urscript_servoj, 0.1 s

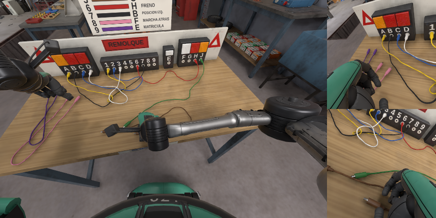R joints 71 24 -93 126 -156 84 -78, 347 90 20, -2 25 -97, 99 11 1, 13, tips 18 27 106, 17 67 108, 6 44 74, -10 40 66, -22 39 60. L joints 105 92 -99 135 -128 81 -79, 437 355 139, 19 -16 -97, -63 -77 0, 13, tips 17 -27 107, 17 -66 108, 6 -44 74, -10 -40 66, -21 -39 60. Torso joints 255. Base. Head 0 46. Camera 128 0 451, 61 0 -79, 0 -100 0
servoj([1.2343, 0.4121, -1.6304, 2.1970, -2.7227, 1.4716, -1.3637]) # right
rq_move(219) # right
set_thumb([0.018, 0.027, 0.106]) # right
set_index([0.017, 0.067, 0.108]) # right
set_middle([0.006, 0.044, 0.074]) # right
set_ring([-0.010, 0.040, 0.066]) # right
set_little([-0.022, 0.039, 0.060]) # right
servoj([1.8375, 1.6100, -1.7226, 2.3505, -2.2387, 1.4089, -1.3792]) # left
rq_move(221) # left
set_thumb([0.017, -0.027, 0.107]) # left
set_index([0.017, -0.066, 0.108]) # left
set_middle([0.006, -0.044, 0.074]) # left
set_ring([-0.010, -0.040, 0.066]) # left
set_little([-0.021, -0.039, 0.060]) # left
set_torso([0.255])
set_base([0.000, 0.000, 0.0000])
set_head([0.0001, 0.7985])

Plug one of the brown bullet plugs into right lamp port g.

servoj([1.2103, 0.4063, -1.6670, 2.1649, -2.7693, 1.4313, -1.3564]) # right
rq_move(220) # right
set_middle([0.006, 0.044, 0.075]) # right
set_ring([-0.010, 0.041, 0.065]) # right
set_little([-0.021, 0.039, 0.059]) # right
rq_move(220) # left
set_base([0.000, 0.000, -0.0001])
